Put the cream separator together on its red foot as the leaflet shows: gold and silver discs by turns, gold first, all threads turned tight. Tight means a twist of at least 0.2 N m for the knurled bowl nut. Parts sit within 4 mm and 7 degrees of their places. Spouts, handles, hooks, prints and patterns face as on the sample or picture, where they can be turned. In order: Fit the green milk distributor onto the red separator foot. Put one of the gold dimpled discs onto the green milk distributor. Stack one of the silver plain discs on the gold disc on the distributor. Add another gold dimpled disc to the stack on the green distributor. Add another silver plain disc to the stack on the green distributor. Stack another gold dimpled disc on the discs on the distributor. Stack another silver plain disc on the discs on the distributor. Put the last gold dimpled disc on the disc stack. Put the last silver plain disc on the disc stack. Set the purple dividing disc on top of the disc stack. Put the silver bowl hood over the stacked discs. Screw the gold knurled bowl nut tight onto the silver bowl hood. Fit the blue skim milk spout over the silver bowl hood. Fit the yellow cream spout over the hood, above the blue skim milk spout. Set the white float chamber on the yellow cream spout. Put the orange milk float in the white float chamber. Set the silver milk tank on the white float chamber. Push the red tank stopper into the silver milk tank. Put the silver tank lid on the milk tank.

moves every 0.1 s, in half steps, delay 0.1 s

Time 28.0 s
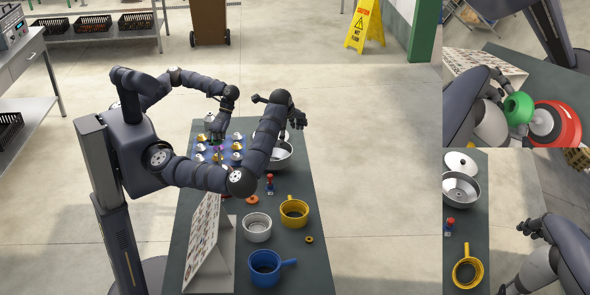C533 R547726608500600500551500586096t515488623i521606624m504606625r487607622l472604602e502715525 L477774671495600503552500585032t516485611i516421613m506455563r490457556l478458551e433722735

hold
hold
L500500500
L500504500
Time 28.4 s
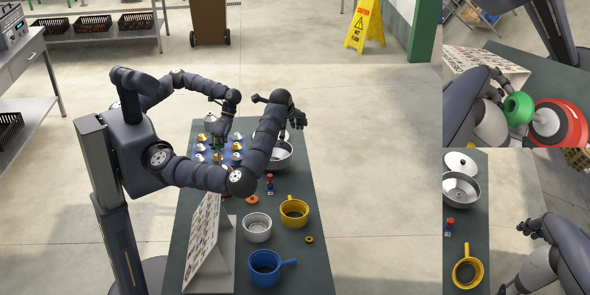C533 R547725608500600500551500586096t515488623i521606624m504606625r487607622l472604602e502715525 L478775670495600503552500585032t516485611i516421613m506455563r490457556l478458551e434723734

L500522500
L498542501502500499500
L500552500504500502500e508518494
L500552500506500508500e516518488
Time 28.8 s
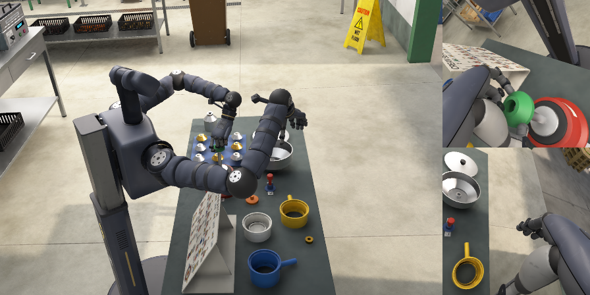C533 R547725608500600500551500586096t515488623i521606624m504606625r487607622l472604602e502715525 L478780670496600503552500585032t516485611i516421613m506455563r490457556l478458551e434726734

L502544499508500514500e524516479
Re499496498 L502538499511500517500
L502536499512500519500
L503534498512500519500
